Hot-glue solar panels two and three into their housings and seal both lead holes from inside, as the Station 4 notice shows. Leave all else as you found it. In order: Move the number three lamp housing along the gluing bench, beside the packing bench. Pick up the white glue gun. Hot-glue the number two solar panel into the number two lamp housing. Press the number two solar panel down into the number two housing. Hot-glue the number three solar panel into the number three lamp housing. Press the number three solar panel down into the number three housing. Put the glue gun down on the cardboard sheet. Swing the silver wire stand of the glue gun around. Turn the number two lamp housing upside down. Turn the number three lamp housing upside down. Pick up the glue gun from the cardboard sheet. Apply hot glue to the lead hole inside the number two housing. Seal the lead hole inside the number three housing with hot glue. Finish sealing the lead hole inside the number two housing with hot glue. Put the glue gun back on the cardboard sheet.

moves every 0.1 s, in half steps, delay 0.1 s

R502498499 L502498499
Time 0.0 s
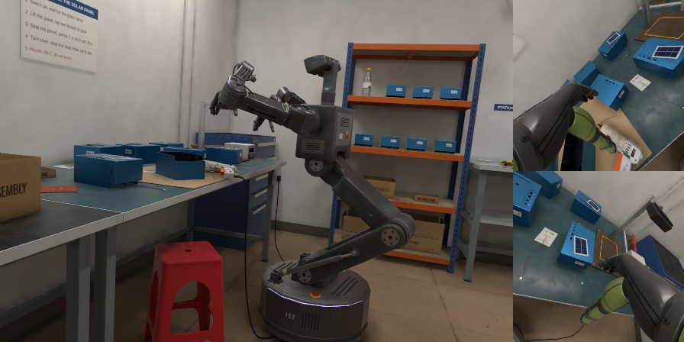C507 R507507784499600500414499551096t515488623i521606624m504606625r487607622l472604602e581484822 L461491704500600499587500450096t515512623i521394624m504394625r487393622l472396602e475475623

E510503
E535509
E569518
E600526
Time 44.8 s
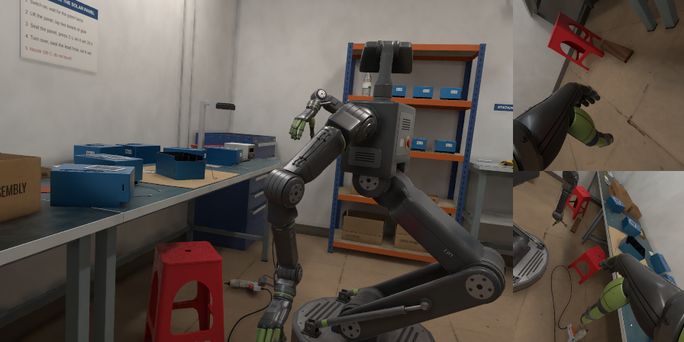C507 R555512694500600500433500426096t515488623i521606624m504606625r487607622l472604602e636496716 L524658502520596480564502577075t515498624i521408626m504408625r488407622l473407608e523542505

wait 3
L498498499
hold
L498498499
hold
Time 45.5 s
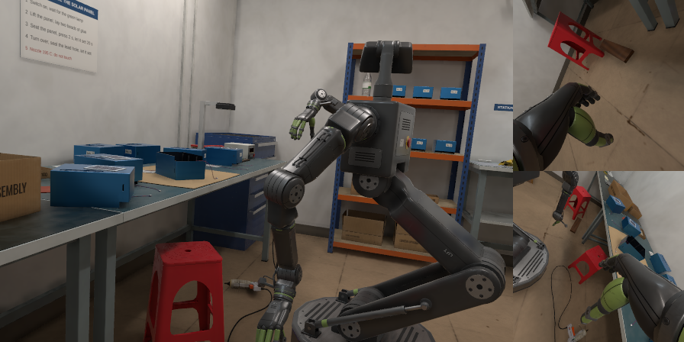C507 R555512694500600500433500426096t515488623i521606624m504606625r487607622l472604602e636496716 L524658502520596480564502577075t515498624i521408626m504408625r488407622l473407608e523543505

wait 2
B501499499
B503496497
B506492494
B510487491
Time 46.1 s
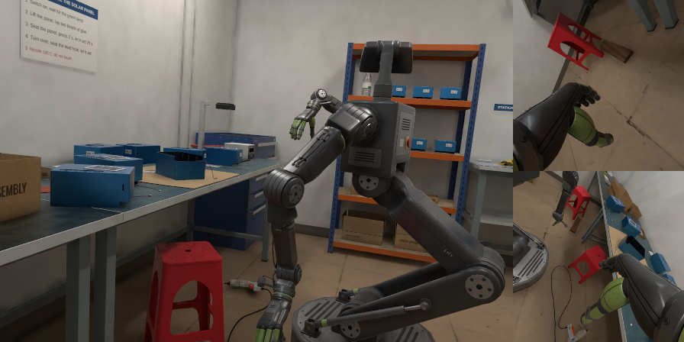C507 R556512694500600500432500426096t515488623i521606624m504606625r487607622l472604602e636496716 L523658503520596480564502576075t515498624i521408626m504408625r488407622l473407608e523542506

B514482488
B518477484
B521472481
B525468478
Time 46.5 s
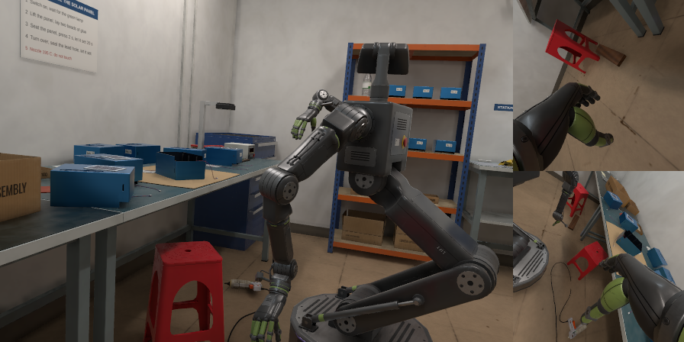C507 R559512705500600500430500429096t515488623i521606624m504606625r487607622l472604602e640496724 L520658515519596480567502574075t515498624i521408626m504408625r488407622l473407608e519542518

B527464475
B530461472
B532457470
B534454468
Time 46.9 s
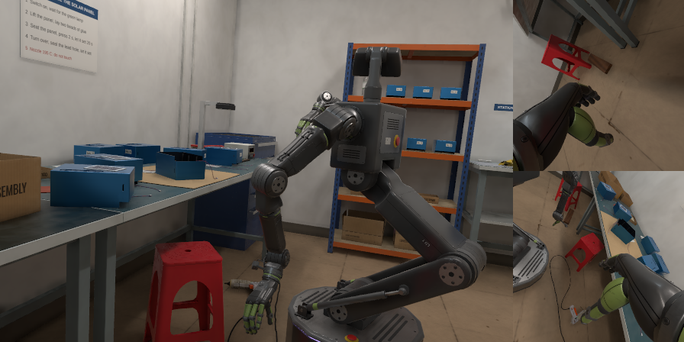C507 R566512728500600500425500434096t515488623i521606624m504606625r487607622l472604602e649496741 L513658541518596478572502569075t515498624i521408626m504408625r488407622l473407608e513542544

B536450466
L501498502 B539447464
B540446463
B541444461
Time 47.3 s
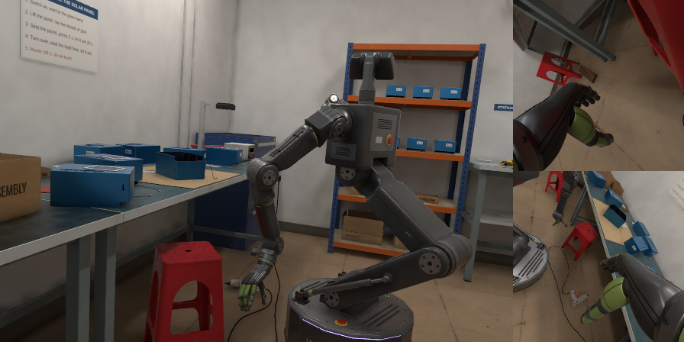C507 R579512758500600500419500442096t515488623i521606624m504606625r487607622l472604602e663496762 L508658577516596476579502561075t515498624i521408626m504408625r488407622l473407608e508542581

B542442459
B543441459
B544440459
L500498500 B545439459
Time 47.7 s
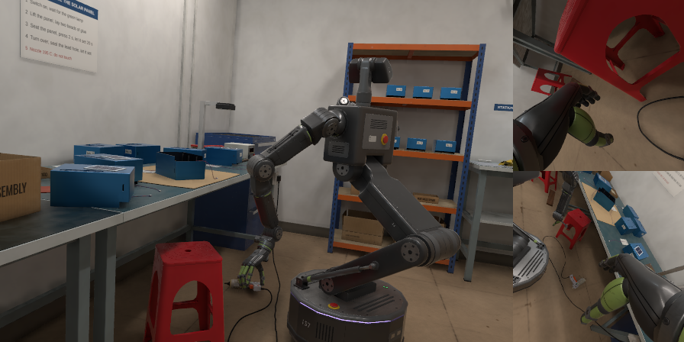C507 R599512791500600500412500452096t515488623i521606624m504606625r487607622l472604602e682496785 L506658620513596475586502551075t515498624i521408626m504408625r488407622l473407608e507542623

B545439458
B544440458
B543441459
B542442460
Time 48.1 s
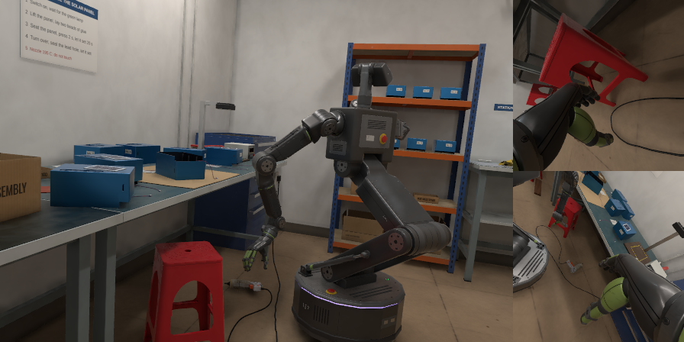C507 R623512823500600500407500463096t515488623i521606624m504606625r487607622l472604602e705496807 L510658665510596473591502540075t515498624i521408626m504408625r488407622l473407608e511543668

B541444461
B540445462
B538448464
B536451466
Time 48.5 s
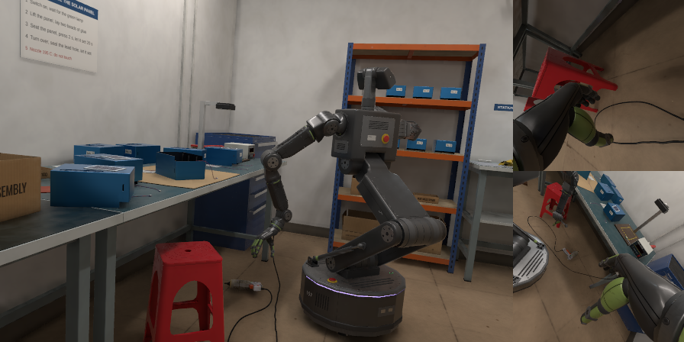C507 R650512850500600500403500475096t515488623i521606624m504606625r487607622l472604602e729496825 L519658706506596472596502529075t515498624i521408626m504408625r488407622l473407608e520543710

B534454468
B532458471
B530461473
B526465476
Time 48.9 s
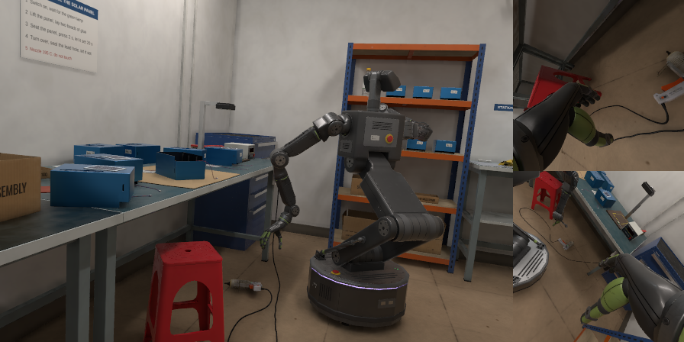C507 R674512870500600500401500484096t515488623i521606624m504606625r487607622l472604602e751496837 L530658740504596472598502520075t515498624i521408626m504408625r488407622l473407608e531543743

B523469478
B520474482
B517479485
B513483488
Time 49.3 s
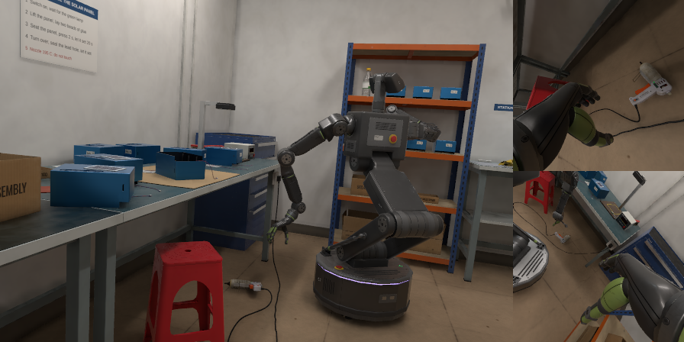C507 R692512883500600500400500491096t515488623i521606624m504606625r487607622l472604602e766496844 L539658762502596472599502514075t515498624i521408626m504408625r488407622l473407608e541543765

B510487491
B506492494
hold
hold
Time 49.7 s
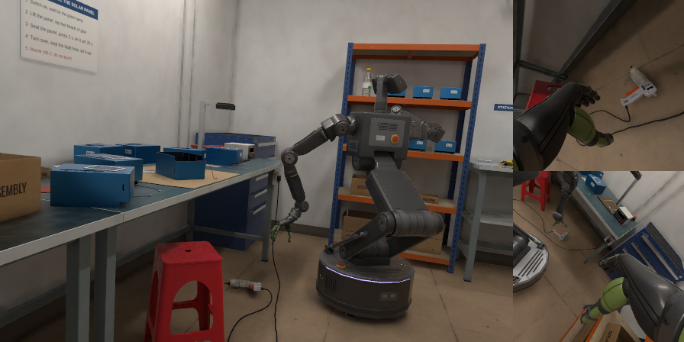C507 R699512888500600500400500493096t515488623i521606624m504606625r487607622l472604602e772496847 L543658771501596471599502511075t515498624i521408626m504408625r488407622l473407608e545543774

hold
hold
hold
hold
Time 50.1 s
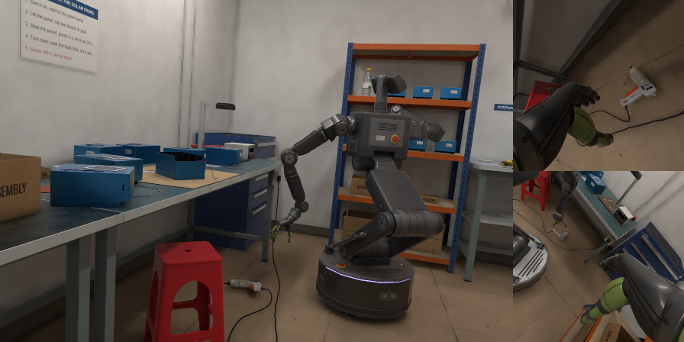C507 R699512887500600500400500493096t515488623i521606624m504606625r487607622l472604602e772496847 L543658771501596472599502511075t515498624i521408626m504408625r488407622l473407608e545543774

R500504500 L500504500
R500514500e500516500 L500514500e500516500
R500526500e500530500 L500526500e498528499
R500536500e500540500 L500536500e498538499
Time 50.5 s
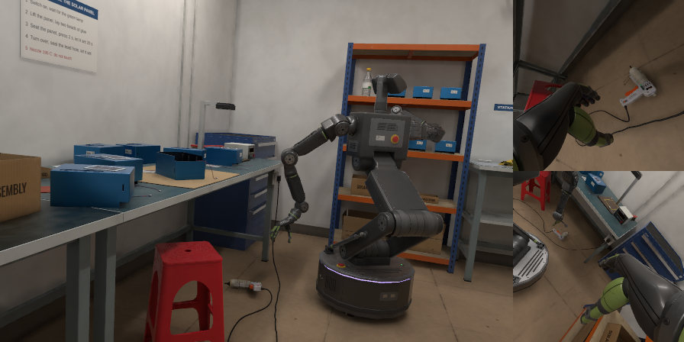C507 R699513887500600500400500493096t515488623i521606624m504606625r487607622l472604602e772497847 L543660771501596472599502511075t515498624i521408626m504408625r488407622l473407608e545544774

R500542500e501542498 L500544500e502544501
R500554500e502546497 L500552500e506552501
R500552500e501546498 L500550500e506550501
R500540500e500542500 L502540501e502542501
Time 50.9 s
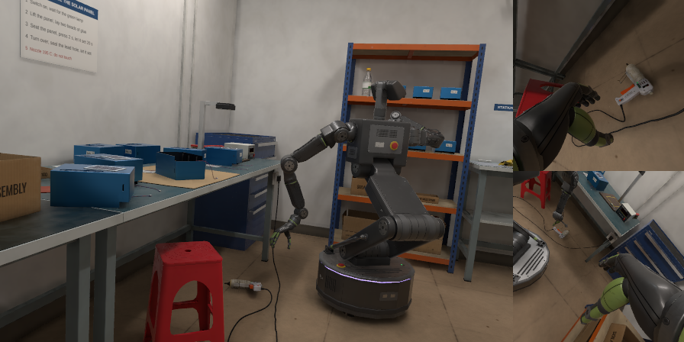C507 R699523887500600500400500493096t515488623i521606624m504606625r487607622l472604602e773506847 L543669771501596472599502511075t515498624i521408626m504408625r488407622l473407608e546553774

R500536500e500540500 L500538500e500540500
R500536500e500538500 L500536500e498538499
R500540500e500540500 L500538500e500540500
R500538500e500540500 L500538500e500540500
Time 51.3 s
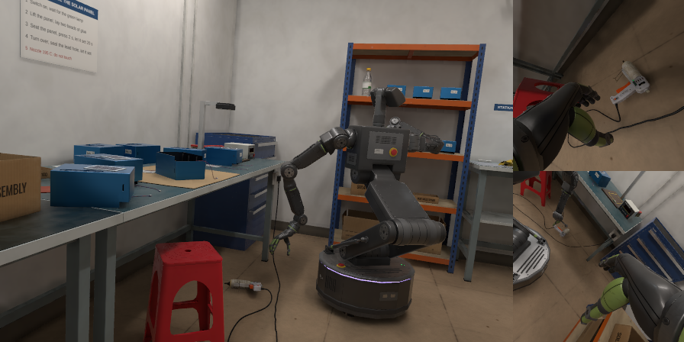C507 R699532887500600500400500493096t515488623i521606624m504606625r487607622l472604602e773515847 L543678771501596472599502511075t515498624i521408626m504408625r488407622l473407608e546562774

R500540500e500540500 L500540500e500542500
R500538500e499542502 L500538500e498540499
R499540502e499542502 L500540500e500542500
R499540502e500540500 L499540502e500542500
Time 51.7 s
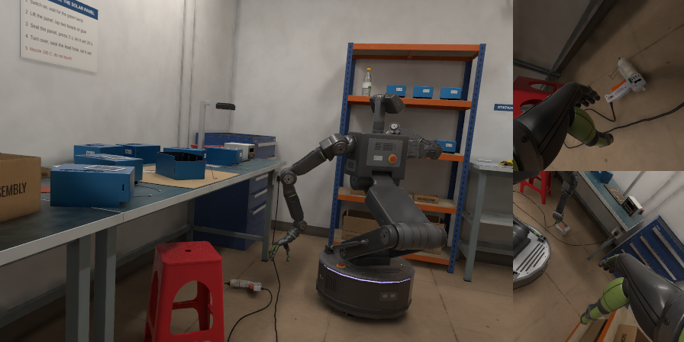C507 R699541887500600500400500493096t515488623i521606624m504606625r487607622l472604602e773524847 L543687771501596472599502511075t515498624i521408626m504408625r488407622l473407608e546571774

R500540500e500542500 L500540500e500542500
R500538500e500542500 L500538500e500540500
R500538500e500538500 L500536500e500538500
R500538500e500538500 L500536500e500538500
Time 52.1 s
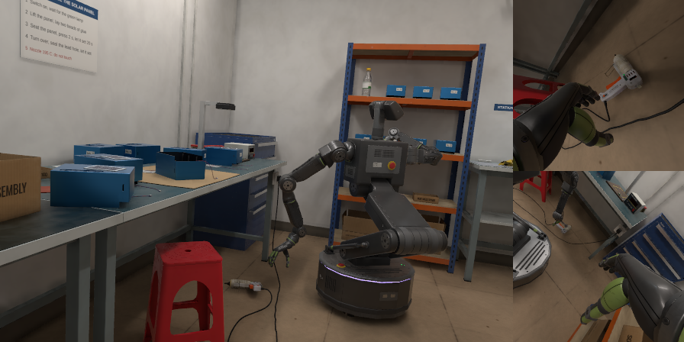C507 R699550887500600500400500493096t515488623i521606624m504606625r487607622l472604602e773533847 L543696771501596472599502511075t515498624i521408626m504408625r488407622l473407608e546580774

R500538500e500538500 L500538500e500540500
R500538500e500540500 L500540500e500540500
R499534502e499538502 L500536500e497538501
R499526502e498536503 L500526500e491530499
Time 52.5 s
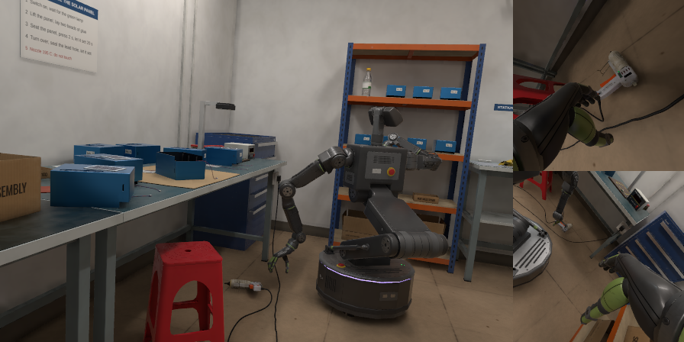C507 R699558887500600500400500493096t515488623i521606624m504606625r487607622l472604602e773541847 L543704771501596472599502511075t515498624i521408626m504408625r488407622l473407608e546588774

R500516500e498522503 L500514500e492518498
hold
hold
L500500500
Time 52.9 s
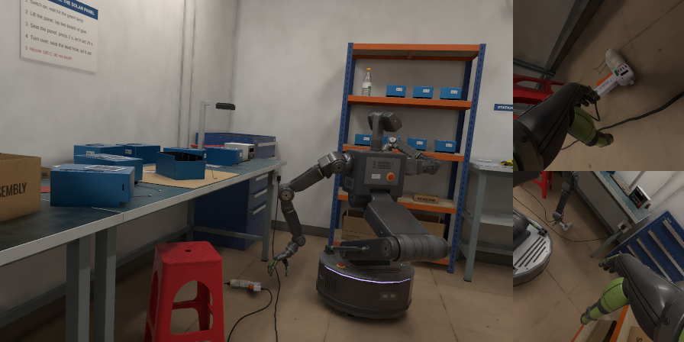C507 R699562887500600500400500494096t515488623i521606624m504606625r487607622l472604602e772546847 L543708771501596472599502511075t515498624i521408626m504408625r488407622l473407608e545593774

hold
hold
hold
Le501504478
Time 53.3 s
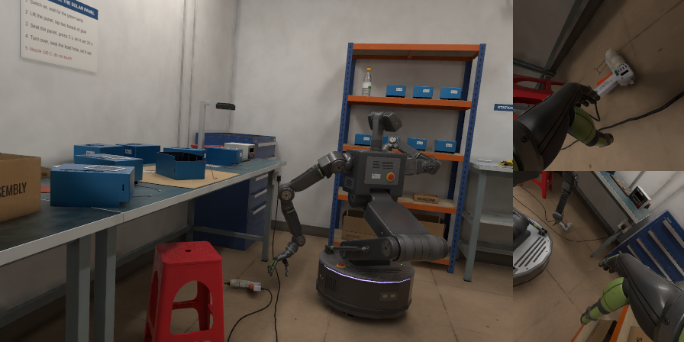C507 R699562887500600500400500493096t515488623i521606624m504606625r487607622l472604602e772546847 L543708771501596472599502511075t515498624i521408626m504408625r488407622l473407608e545593774

L502500501e504508461
Le504508458
Le506508462
Le507508460
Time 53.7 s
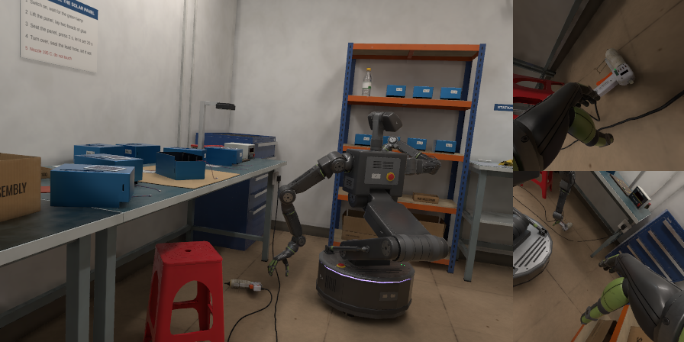C507 R699562887500600500400500493096t515488623i521606624m504606625r487607622l472604602e772546847 L543708771501596472599502511075t515498624i521408626m504408625r488407622l473407608e546594768

Le509508461
Le510510462
Le515510462
Le517510463
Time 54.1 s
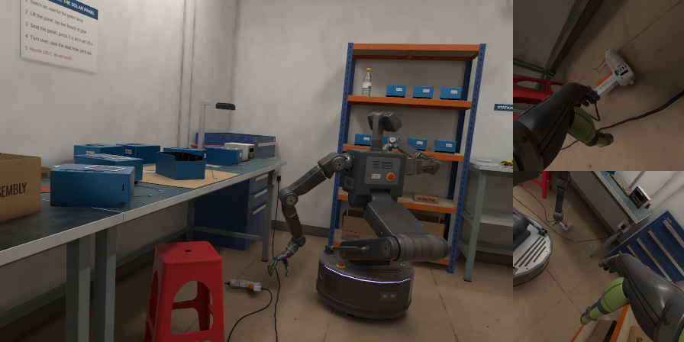C507 R699562887500600500400500493096t515488623i521606624m504606625r487607622l472604602e772546847 L543708771501596471599502511075t515498624i521408626m504408625r488407622l473407608e547595759

Le517512463
L502502501e518514464
Le521512464
Le526512464
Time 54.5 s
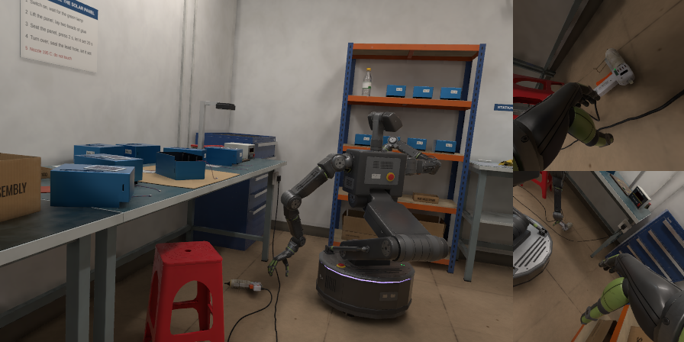C507 R699562887500600500400500493096t515488623i521606624m504606625r487607622l472604602e772546847 L543708771501596471599502511075t515498624i521408626m504408625r488407622l473407608e551598752

Le527514465
Le529514466
Le527512469
hold
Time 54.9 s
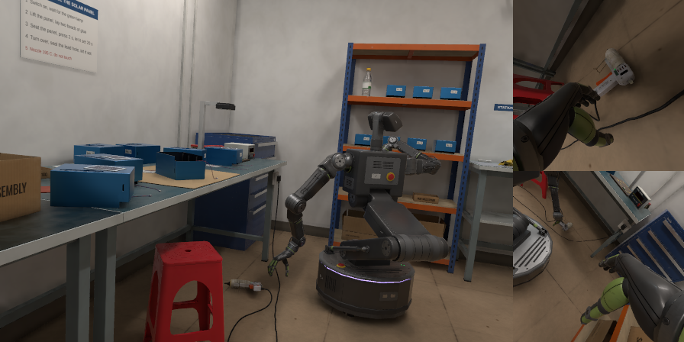C507 R699562887500600500400500493096t515488623i521606624m504606625r487607622l472604602e772546847 L543708771501596471599502511075t515498624i521408626m504408625r488407622l473407608e557601744

hold
hold
B501503500
B505512499
L500500500 B511526498
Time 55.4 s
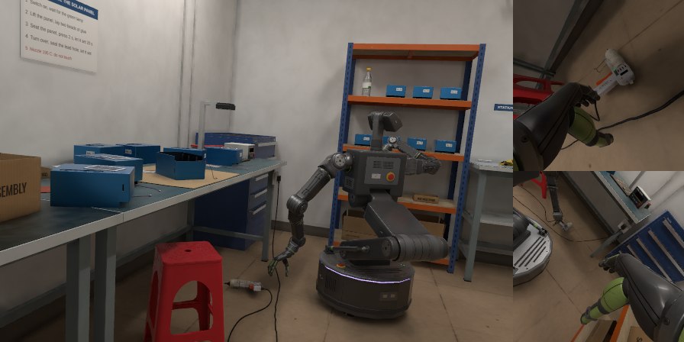C507 R699562887500600500400500493096t515488623i521606624m504606625r487607622l472604602e772546847 L543708771501596472599502511075t515498624i521408626m504408625r488407622l473407608e558602742

R494498503 B517540497
B521548497
B522549497
B519543497
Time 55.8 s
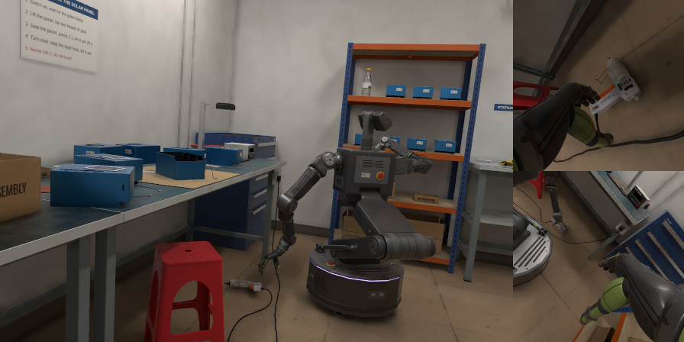C507 R683562889500600500400500494096t515488623i521606624m504606625r487607622l472604602e756546849 L527708774501596472599502510075t515498624i521408626m504408625r488407622l473407608e542602746

B514532497
B507517498
hold
hold
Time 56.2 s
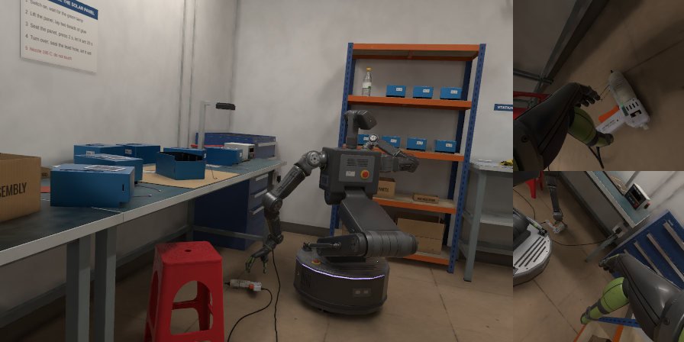C507 R668562892500600500400500495096t515488623i521606624m504606625r487607622l472604602e742546851 L511709778501596471600502509075t515498624i521408626m504408625r488407622l473407608e526602749

hold
hold
hold
hold
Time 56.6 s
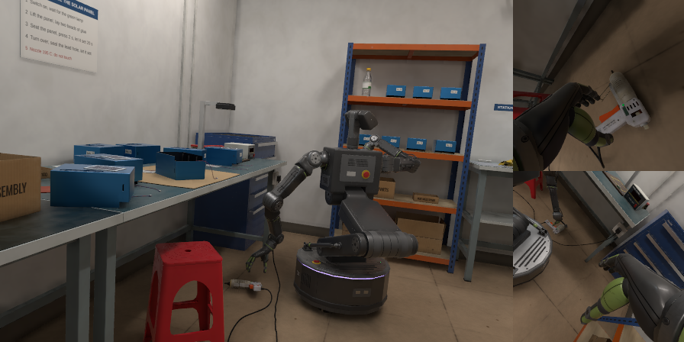C507 R670562892500600500400500495096t515488623i521606624m504606625r487607622l472604602e742546851 L512708778501596471600502509075t515498624i521408626m504408625r488407622l473407608e527602749

hold
E502500
E511500
E528501
